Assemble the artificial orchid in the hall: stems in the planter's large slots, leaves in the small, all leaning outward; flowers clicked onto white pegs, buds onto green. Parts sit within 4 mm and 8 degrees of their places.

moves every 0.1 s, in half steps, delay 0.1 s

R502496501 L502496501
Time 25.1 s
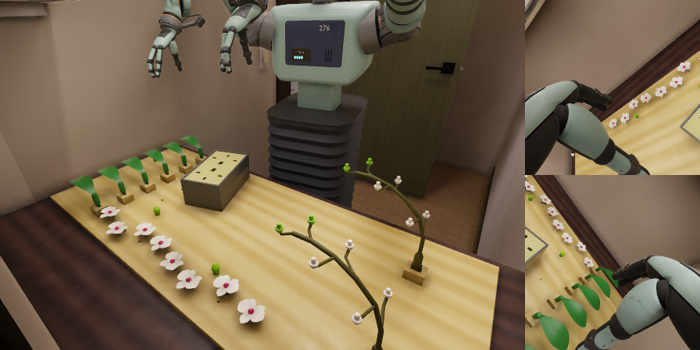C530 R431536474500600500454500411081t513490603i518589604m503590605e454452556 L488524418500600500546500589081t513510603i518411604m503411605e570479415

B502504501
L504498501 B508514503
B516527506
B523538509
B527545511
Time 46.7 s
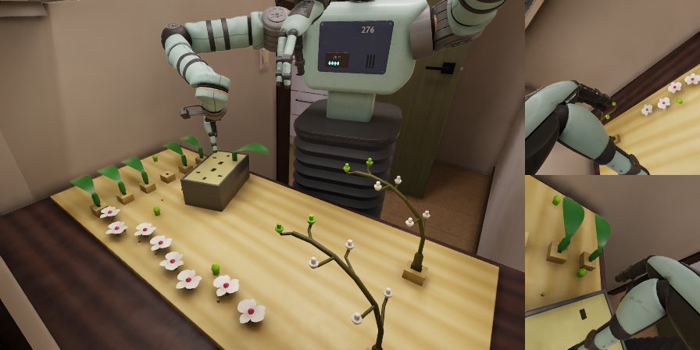C530 R463584450503600498476502597060t513490603i512589604m506536562e438517488 L514524382500600500541500591081t513510603i518411604m503411605e597479384

R486500437468534526500e504524486
R477496407452554535500e507536481
R468488382436574539500e510540476
R458478367421596537500e513548473
R448468361409616530500e518558474
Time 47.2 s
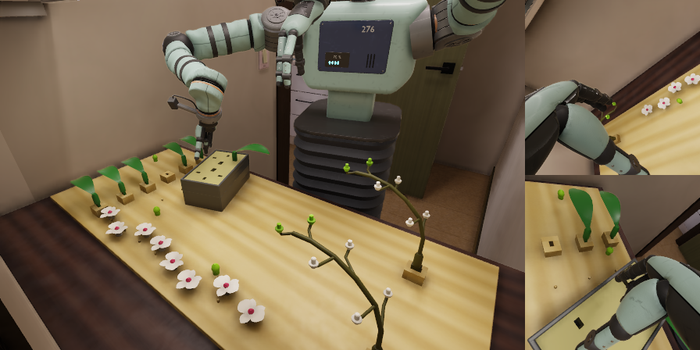C530 R456584429471591470511535593060t513490603i512589604m506536562e439523483 L514524382500600500541500591081t513510603i518411604m503411605e597478384

R437460368402634520500e522566477
R423456385396646507500e527570480
R409460409395652495500e531574485
R399472439398650486500e535574490
R391490469403644480500e538572495
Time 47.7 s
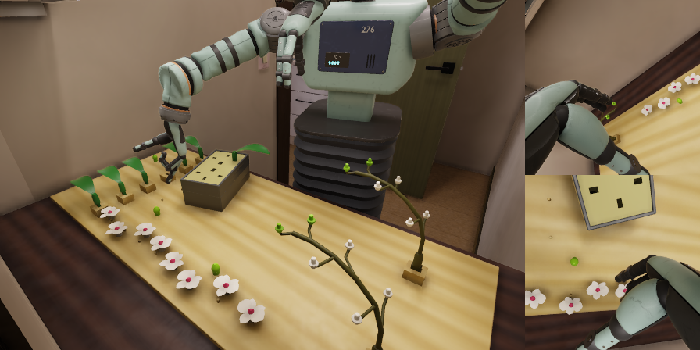C530 R434574396419556483558578477060t513490603i512589604m506536562e446540477 L514524382500600500541500591081t513510603i518411604m503411605e597478384

R388508495410632478500e539568499
R395526518419618480500e538562504
R409536532433602484500e535552505
R428538539449582490500e530542504
R448534536463562494500e524532504
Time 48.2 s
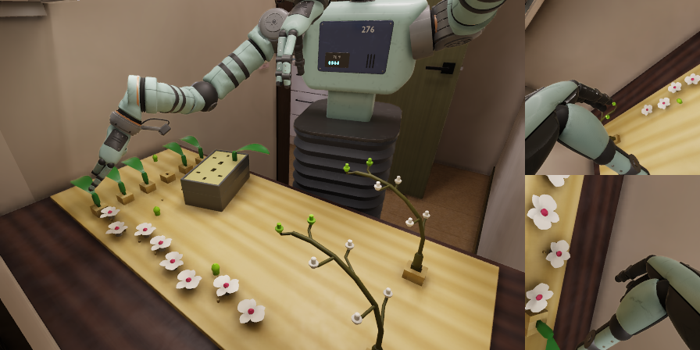C530 R406579397441577524483517403060t513490603i512589604m506536562e455557477 L514524382500600500541500591081t513510603i518411604m503411605e597478384

R468524526476540496500e516520504
R487510514487518499500e509510502
R498500507
hold
hold
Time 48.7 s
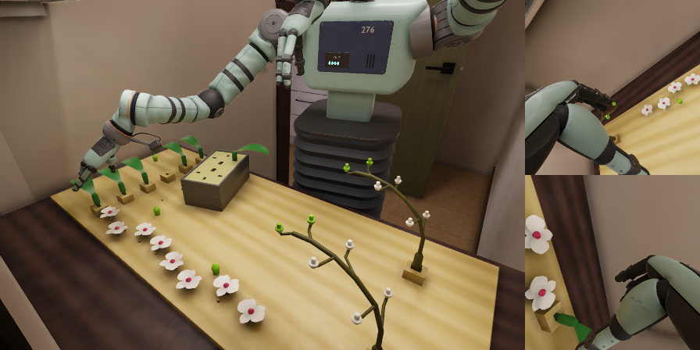C530 R398586403453584526453500412060t513490603i512589604m506536562e459562478 L514524382500600500541500591081t513510603i518411604m503411605e597478384

hold
R502512499t500505501i500495501
R502528499500502500500t500509500i500490499
R504546501t500512495i500489496
R502560501t500506497i500493495
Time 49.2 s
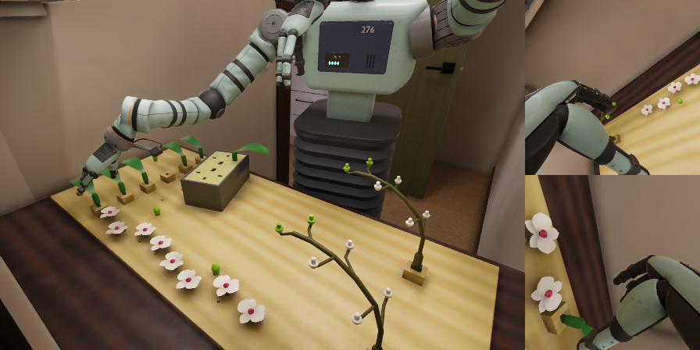C530 R398591403453584526452500412050t513496604i512581604m506536562e460562478 L514524382500600500541500591081t513510603i518411604m503411605e597478384

R502560501t500504494i500496494
R502552501t500503497i500499499
R504538501t500507499i501494500m500500499
R504522501t500501497i500499498m499500500
R502508501t500503499i500496499
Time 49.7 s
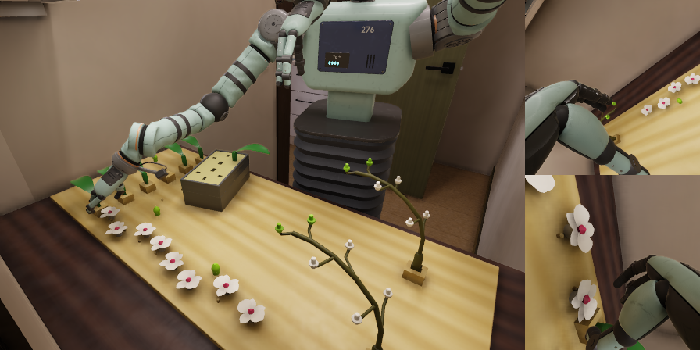C530 R398605403453584526452500412037t513505599i513573600m506536562e462565478 L514524382500600500541500591081t513510603i518411604m503411605e597478384

Rt500507499i500493499m500500498
Rt500499499i500502499m500501500
Rt500497499i500504499m500500501
R502496501t500493501i500508501
R503504503501496502500i500504502
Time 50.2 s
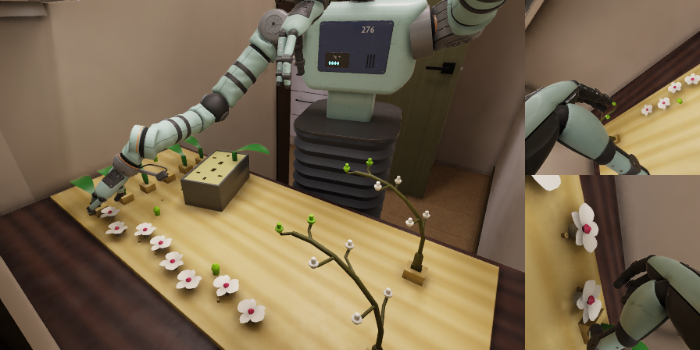C530 R398606403453584526452500412037t513506597i513573597m505536562e462565478 L514524382500600500541500591081t513510603i518411604m503411605e597478384

R504512507i500502502
R504520505500496500500t500499501
R503524503
R502520501
R504514501t500502497i500497496
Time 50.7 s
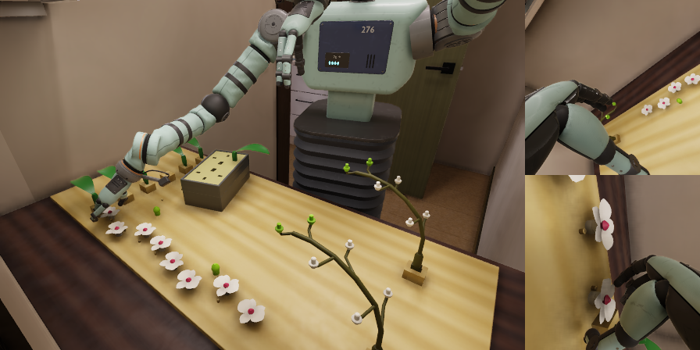C530 R398612403451584525454500411042t513502599i513576600m505536563e463566478 L514524382500600500541500591081t513510603i518411604m503411605e597478384

R502508501t500505494i500495494
R502504501t500506493i500493492
R502502501t501511494i501490495
R502500501t500501501i500499500m500500499
R502498501t500503500i501496499m500500498
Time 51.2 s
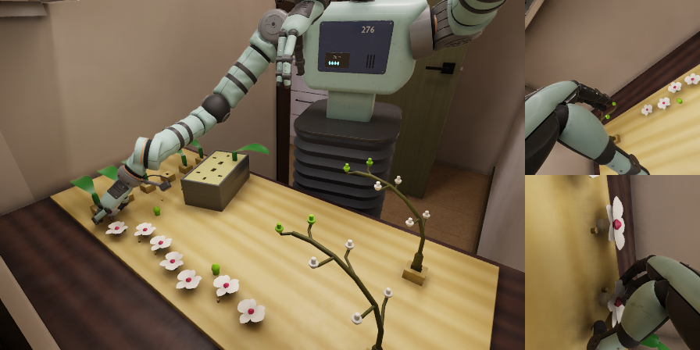C530 R398615403451584525454500411028t513511592i513567592m505536563e463566478 L514524382500600500541500591081t513510603i518411604m503411605e597478384

Rt499501499i500496500m500501500
Rt500503497i500498498
Ri500496500m500500501
Rt501505499i501495500
hold
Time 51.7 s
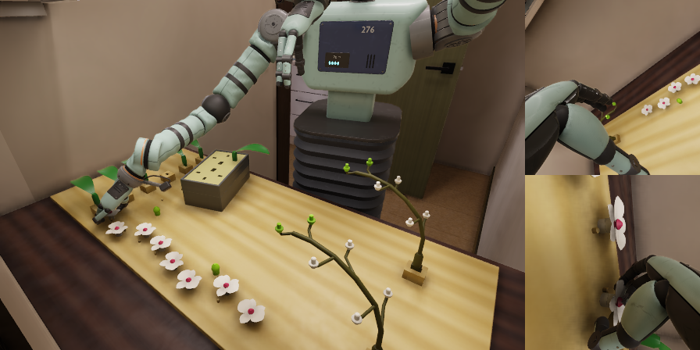C530 R398615403451584525454500411024t513513591i513563591m505537562e463566478 L514524382500600500541500591081t513510603i518411604m503411605e597478384

Ri501495500
Rt500502500i500495500
Rt500502500i500495500
Rt500503500i500495500
Rt501504500i501495500
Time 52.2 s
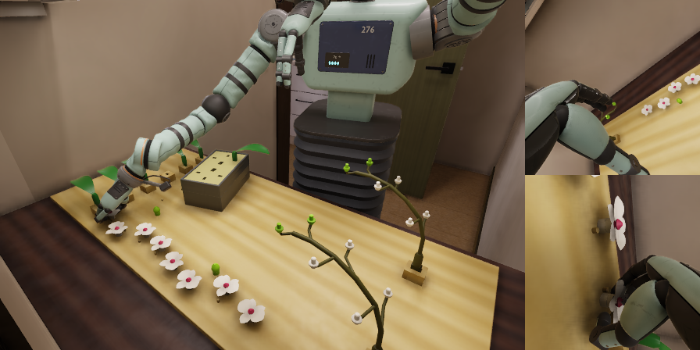C530 R398615403451584525454500411015t514518591i514555592m505536562e463566478 L514524382500600500541500591081t513510603i518411604m503411605e597478384

Rt501504500i501495500
Rt501504500i501495500
Rt500504500i500495500
Rt500504500i500495500
Rt500501500i500498500
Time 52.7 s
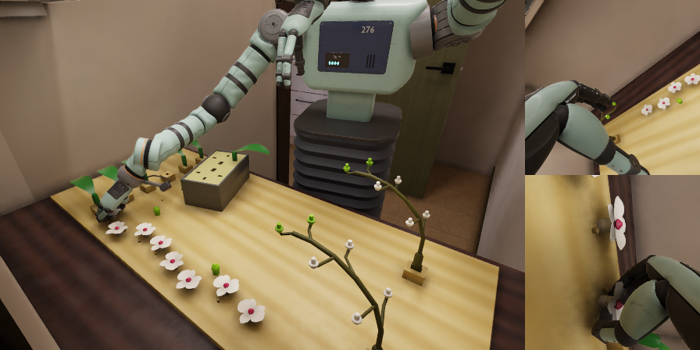C530 R398615403451584525454500411006t515524591i515549592m505536562e463566478 L514524382500600500541500591081t513510603i518411604m503411605e597478384

Rt500501499i501498498m500500499
Rt500503498i501496497m500500497
hold
R502490501t500504498i500495498m500500497
R502482501t500503499m500500497
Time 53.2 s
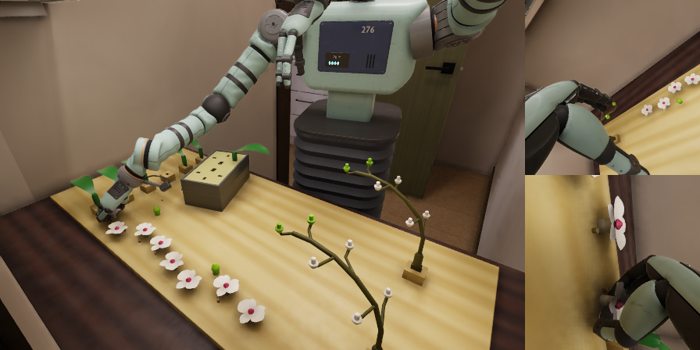C530 R398615403451584525454500411004t515525590i516548591m505536560e463566478 L514524382500600500541500591081t513510603i518411604m503411605e597478384

R502474501
R502470501m500500497
R502468501
R502468501
R502478501i501496498m500501498
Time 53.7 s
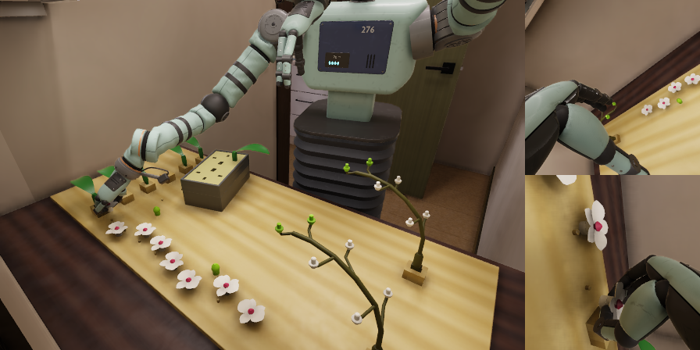C530 R398608403451584525454500411004t515526590i515547592m505536556e462565479 L514524382500600500541500591081t513510603i518411604m503411605e597478384

hold
hold
hold
R505482509498504501500
R506468519496510501500
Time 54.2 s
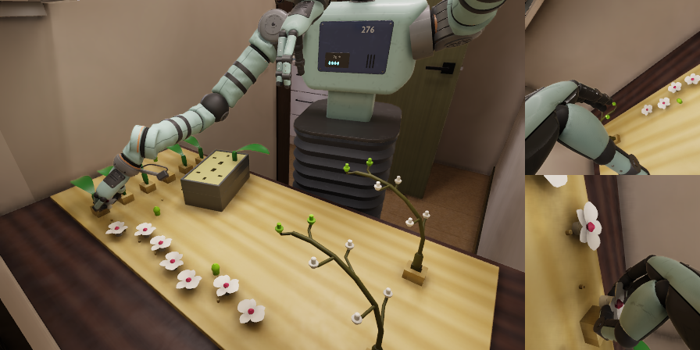C530 R398606403452584525454500411004t515526590i516547592m505537554e462565479 L514524382500600500541500591081t513510603i518411604m503411605e597478384

R504456536494516502500
R505450555494524502500
R504448572494530502500
R501450583494534502500e509518539
R497456590494534500500
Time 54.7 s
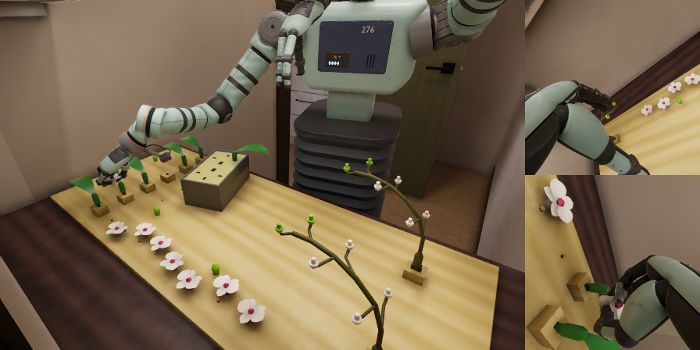C530 R399595417456585530437495422004t515526590i516547592m505537554e464569487 L514524382500600500541500591081t513510603i518411604m503411605e597478384

R494464595496534499500
R493474598500536500500
R493484598502536499500
R493494598501536498500
R493506598503536497500
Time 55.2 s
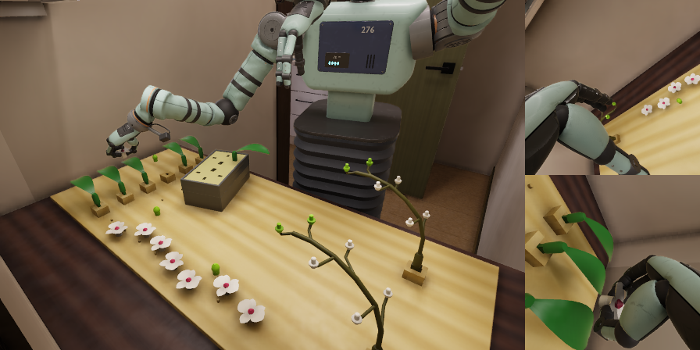C530 R397588444468586539416493446004t515526590i516547592m505537554e468574497 L514524382500600500541500591081t513510603i518411604m503411605e597479384

R494524595506534498500
R497538590508534498500e517510529
R504552572508532498500
R509560552508528500500
R511558532508524500500
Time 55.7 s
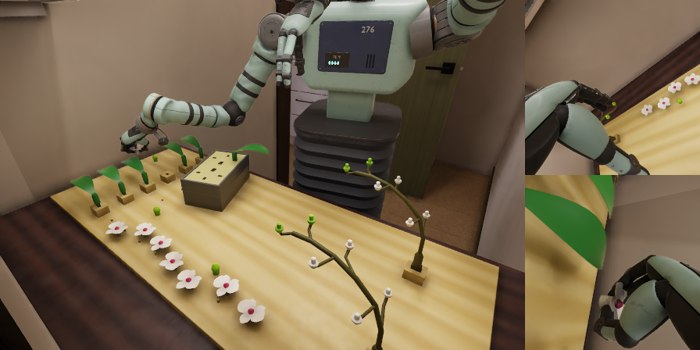C530 R396599467484585551403497475004t515526590i516547592m505537554e473578504 L514524382500600500541500591081t513510603i518411604m503411605e597479384

R513550515506518500500
R507534504504512501500
R504522501502508499500
hold
hold
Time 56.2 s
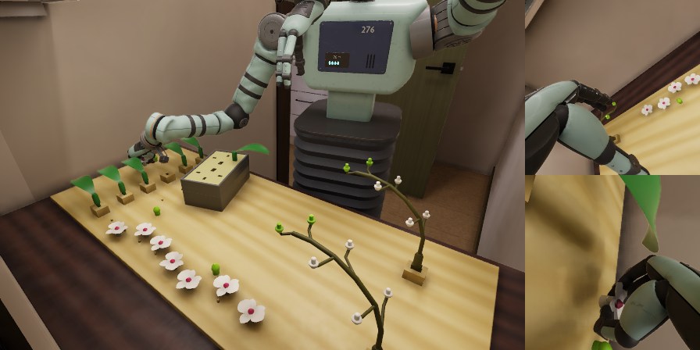C530 R398610470492582556401498488004t515526590i516547592m505537554e477580502 L514524382500600500541500591081t513510603i518411604m503411605e597479384

R502496501
hold
R502498501
R504506501501500502500
R504514501
R504514501501500502500
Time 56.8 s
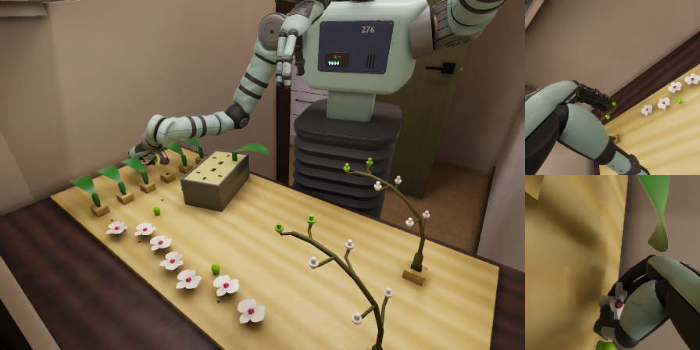C530 R399612470491582556401498488004t515526590i516547592m505537554e477580502 L514524382500600500541500591081t513510603i518411604m503411605e597479384

R504510501
R502506501
R502502501
hold
hold
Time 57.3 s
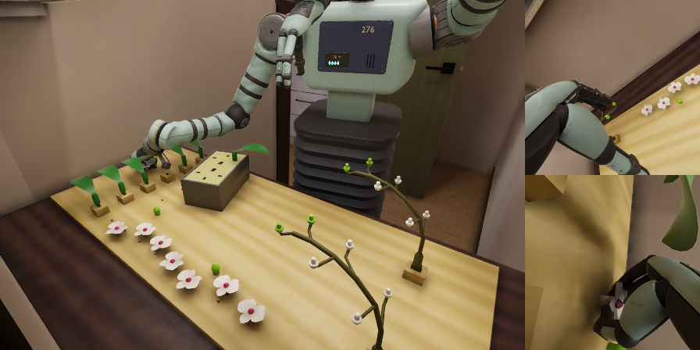C530 R399615470491582556401497488004t515526590i516547592m505537554e477580502 L514524382500600500541500591081t513510603i518411604m503411605e597479384

hold
Rt500501499i500498499
Rt500499500i500499500
Ri500501500
Rt500498500i500502500
Rt500498500i500503500
Rt500497500i500503500
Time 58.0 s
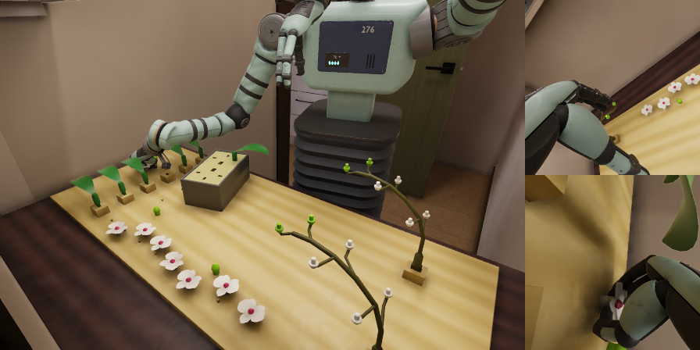C530 R399614470491582556401497488006t515524590i516549592m505537554e477580502 L514524382500600500541500591081t513510603i518411604m503411605e597479384

Rt499496500i499506499m500499503
Rt500499500m500500505
Rt500501500i499504500m500499506
Rm500500505
R502494501t499497500i499506500
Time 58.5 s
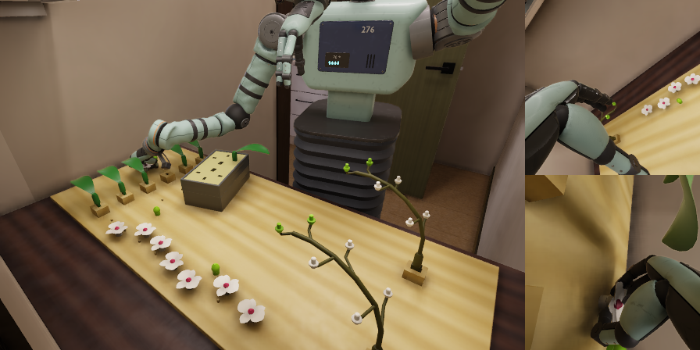C530 R399614470491582556401497488012t514521590i515555591m505537558e477580502 L514524382500600500541500591081t513510603i518411604m503411605e597479384

R502490501m500500502
R502488501t499495500
Rt499492501i499508500m500500501
Rt499490503i499512504
Rt499487506i499512506
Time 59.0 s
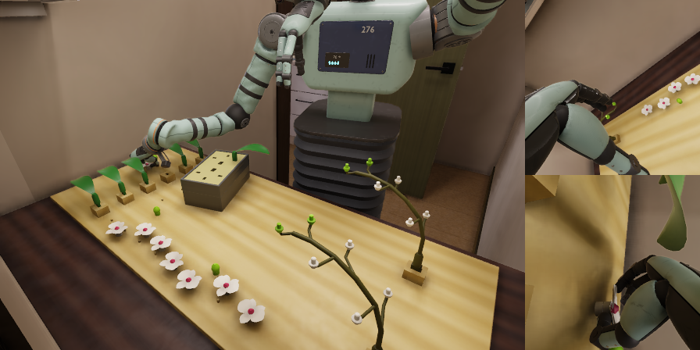C530 R399613470491582556401497488020t513517591i514562591m505536562e477580502 L514524382500600500541500591081t513510603i518411604m503411605e597479384

Rt500491505i500508505
Ri500504502
R502490501
R502480501
R504464499499502502500e494498495
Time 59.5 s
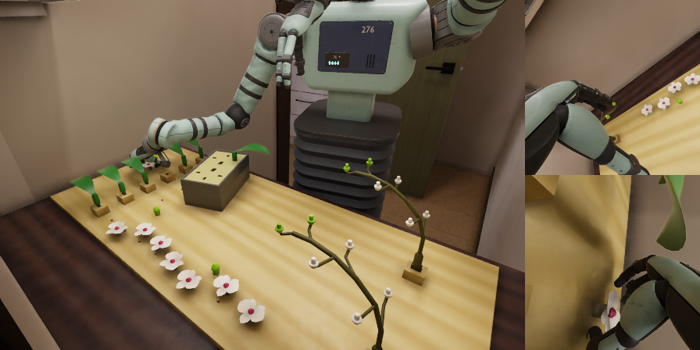C530 R399613470491582556401497488039t513504596i513574597m505536562e477580502 L514524382500600500541500591081t513510603i518411604m503411605e597479384

R505448494495508504500e496498487
R505442488491516507500
R505446480486524508500
R505450474482528511500
R506454469482530511500
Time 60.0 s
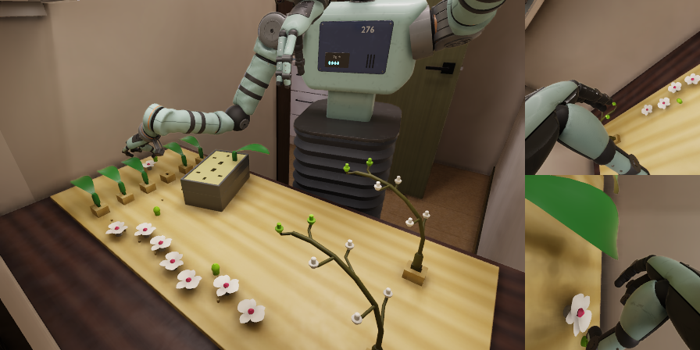C530 R399601467493586551400493499039t513504597i513575597m505536562e477580496 L514524382500600500541500591081t513510603i518411604m503411605e597479384

R505456467482530511500
R505458465481530514500
R505458465481530514500
R507458465482530511500
R507460467482528511500
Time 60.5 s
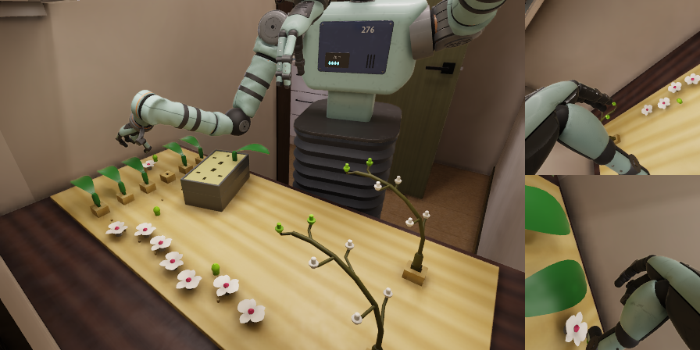C530 R400590457496593536406484530039t513504597i513575597m505536562e479578479 L514524382500600500541500591081t513510603i518411604m503411605e597479384

R506462469484526511500
R505466474486522510500
R504472478488518508500
R504478486491514505500e496486480
R504484493495510504500
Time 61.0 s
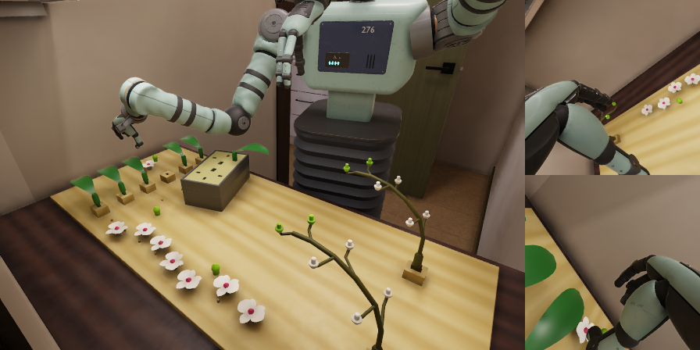C530 R401582449494597523417482553039t513504597i513575597m505536562e480572466 L514524382500600500541500591081t513510603i518411604m503411605e597478384

R503488495497506503500
hold
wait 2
Ri500501501
Rt500497503i500504504
Rt501492507i500509507
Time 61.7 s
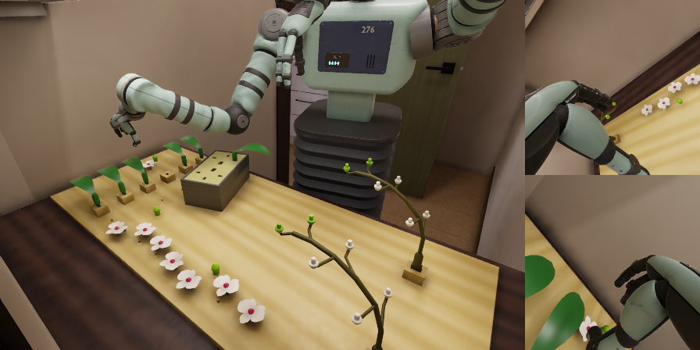C530 R401580447493598521420482557039t513504597i513575598m505536562e479571464 L514524382500600500541500591081t513510603i518411604m503411605e597478384

Rt500488507i500511506
Rt501490504i500508503
Rt499494501i500504500
Rt499497499
hold
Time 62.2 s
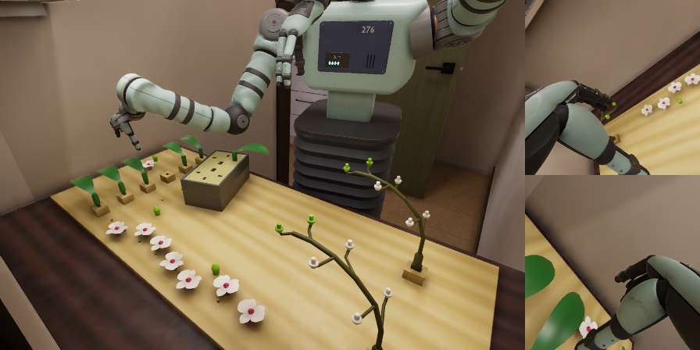C530 R401580447493598521420482557059t513491604i512588604m505536562e479571464 L514524382500600500541500591081t513510603i518411604m503411605e597478384

hold
R503498497500494500500t500507501i500494501
R503500495499488498500t500513501i500489501
R503500495501482498500t500513501i500488500
R504498493501474496500t500510500i500492499
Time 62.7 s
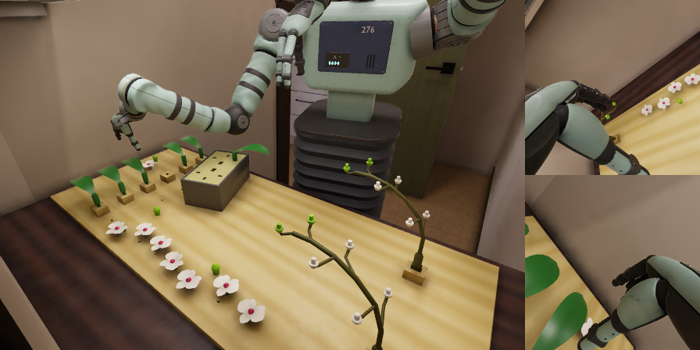C530 R401580446493598521417483552047t513498606i512579606m505536562e479571465 L514524382500600500541500591081t513510603i518411604m503411605e597478384

R504498491498468494500t500507499i500492499
R503500489498466494500t500510500i500489500
R503498489498464494500t500511500i500488500
R503498489498462494500t500510500i500495500
R503500489498464494500t500503500i500498500
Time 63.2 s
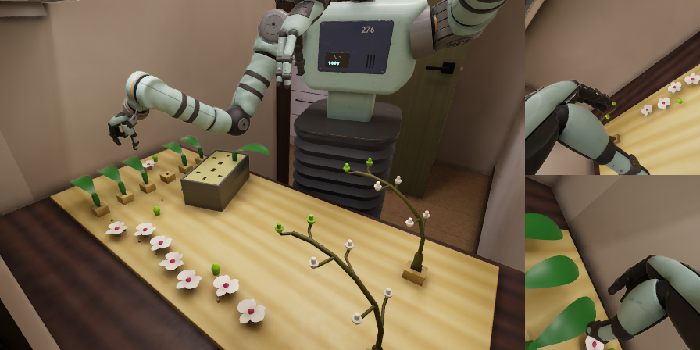C530 R401581443492598518404488524025t513513605i513563605m505536562e479574471 L514524382500600500541500591081t513510603i518411604m503411605e597478384

R501500489498464494500t500504499i501493499m500500499e487504529
R501500489498464492500t500500499i500498500m500500501e485504529
R503500489498464492500t500504499i500496499m500501500e487502527
R503500489496464495500t501514497i501488497m500500498
R503498489496464495500t500501500i500499500m501500500
